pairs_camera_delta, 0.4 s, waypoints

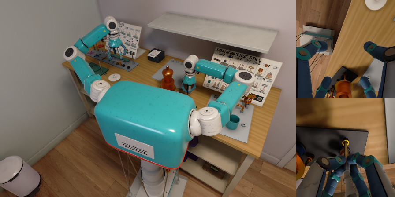R 260 -50 1178, 6 74 67, -4 67 -74, 10, tips 0 -9 124, 12 0 123, 0 14 124, -11 0 123. L -201 -287 1206, 7 71 70, -51 -57 64, 80, tips 0 47 123, 47 0 123, 0 -46 123, -47 0 123. Base. Camera 1798, -8 -71 -70

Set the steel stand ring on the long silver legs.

R: position x=+0 y=-16 z=-17 grip=+59 thumb thumb_x=+0 thumb_y=-35 thumb_z=-1 index index_x=+34 index_y=+0 index_z=+0 middle middle_x=+0 middle_y=+32 middle_z=-1 ring ring_x=-34 ring_y=+0 ring_z=+0 | L: position x=+0 y=+0 z=+0 grip=+1 thumb thumb_x=+0 thumb_y=+0 thumb_z=+0 index index_x=+0 index_y=+0 index_z=+0 middle middle_x=+0 middle_y=+0 middle_z=+0 ring ring_x=+0 ring_y=+0 ring_z=+0 | base forward=+0 left=+0 turn_left=+0.0
